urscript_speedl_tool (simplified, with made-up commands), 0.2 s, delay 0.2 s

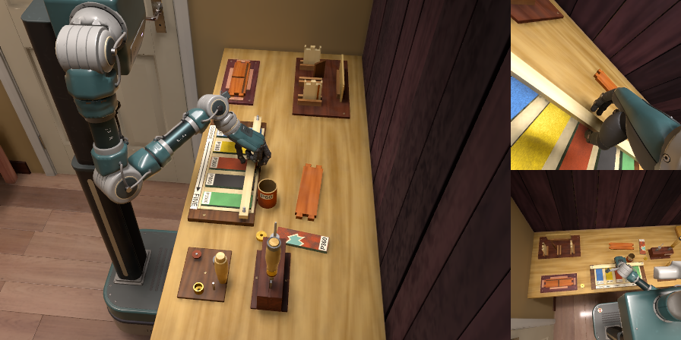R -8 1048 1001, 0 99 -11, 100 -1 -10, 37, tips 15 21 124, 24 73 125, 7 72 125, -10 40 65, -21 39 58. Base. Camera 1094, 0 74 68, 100 0 0

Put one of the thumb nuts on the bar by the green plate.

speedl(in_tool([-0.004, 0.002, -0.038, 0.00, 0.00, 0.00]), a=5)
rq_move(158)
set_thumb([0.000, 0.000, 0.000])
set_index([0.000, 0.000, 0.000])
set_middle([0.000, 0.000, 0.000])
set_ring([0.000, 0.000, 0.000])
set_little([0.000, 0.000, 0.000])
set_base([0.000, 0.000, 0.00])
